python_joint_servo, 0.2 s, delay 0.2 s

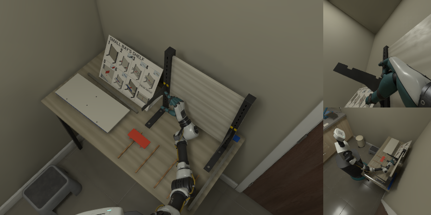R joints 31 32 53 -9 56 64, 625 -431 231, 87 49 1, 10 -20 97, 71, tips 15 -11 123, 15 106 124, 6 44 79, -10 40 66, -22 39 60. Torso joints 278. Base. Camera -68 -132 1410, 48 -20 -86, -36 -93 2
arm.servo_j([0.548, 0.561, 0.927, -0.150, 0.971, 1.125])
arm.gripper.move(0.071)
arm.move_thumb(0.015, -0.011, 0.123)
arm.move_index(0.015, 0.106, 0.124)
arm.move_middle(0.006, 0.044, 0.079)
arm.move_ring(-0.010, 0.040, 0.066)
arm.move_little(-0.022, 0.039, 0.060)
torso.move(0.278)
base.move(0.000, 0.000, 0.000)

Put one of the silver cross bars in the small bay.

arm.servo_j([0.535, 0.564, 0.950, -0.156, 0.961, 1.133])
arm.gripper.move(0.062)
arm.move_thumb(0.015, 0.001, 0.125)
arm.move_index(0.015, 0.099, 0.126)
arm.move_middle(0.006, 0.044, 0.074)
arm.move_little(-0.021, 0.039, 0.059)
